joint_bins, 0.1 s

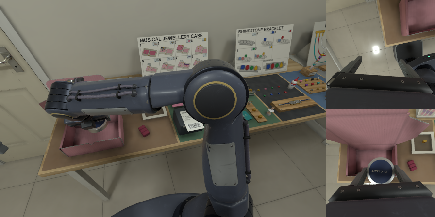R joints -45 39 15 84 -46 67 72, 436 132 988, 45 2 -89, 4 -100 0, 79. L joints -7 6 -29 81 -16 86 -42, 383 430 1029, 0 0 -100, -34 -94 0, 110. Torso joints 405. Base. Camera 48 -18 1418, 65 -18 -74, -27 -96 0

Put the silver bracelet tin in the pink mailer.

128 128 128 128 128 128 128 159 128 128 128 128 128 128 128 255 128 125 147 124
